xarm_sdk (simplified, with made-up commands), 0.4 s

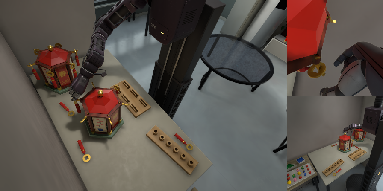R 529 -69 236, 47 -36 -81, 63 78 1, 32, tips 12 9 104, 13 70 105, 5 36 62, -8 34 56, -18 33 50. Base. Camera 632 480 910, -45 -43 -78, -79 60 12
arm.set_servo_cartesian([529.1, -69.3, 236.0, 179.2, 36.2, 140.8])
arm.set_gripper_position(336)
arm.move_thumb(12.5, 8.6, 104.4)
arm.move_index(12.6, 69.8, 105.3)
arm.move_middle(4.9, 36.4, 62.1)
arm.move_ring(-8.3, 33.8, 55.7)
arm.move_little(-17.6, 33.2, 49.7)
base.move(0.0, 0.0, 0.0)

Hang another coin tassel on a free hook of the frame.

arm.set_servo_cartesian([494.7, -132.9, 236.1, 180.1, 21.8, 144.8])
arm.set_gripper_position(342)
arm.move_thumb(12.8, 8.9, 104.4)
arm.move_index(12.6, 69.9, 105.3)
arm.move_middle(5.0, 36.5, 61.9)
arm.move_little(-17.5, 33.3, 49.2)
base.move(0.0, 0.1, 0.0)
